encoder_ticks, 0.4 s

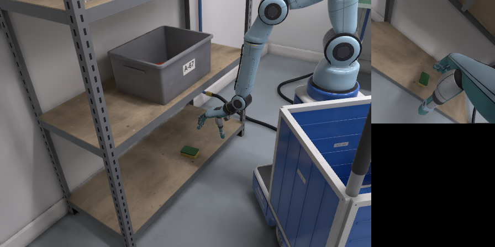R joints -67 10 95 67 19 -37 -4, 478 468 343, 8 10 -99, 63 77 13, 114, tips 18 -11 147, 25 123 149, 4 124 149, -15 123 145, -33 122 123. Camera -887 739 1344, 82 -9 -56, -14 -99 -5
1290,2161,3128,2811,2259,1630,2006,114,18,-11,147,25,123,149,4,124,149,-15,123,145,-33,122,123

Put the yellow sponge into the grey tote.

1348,2420,3057,2592,2162,1686,2018,114,18,-11,148,25,123,149,4,123,149,-15,123,145,-33,122,123
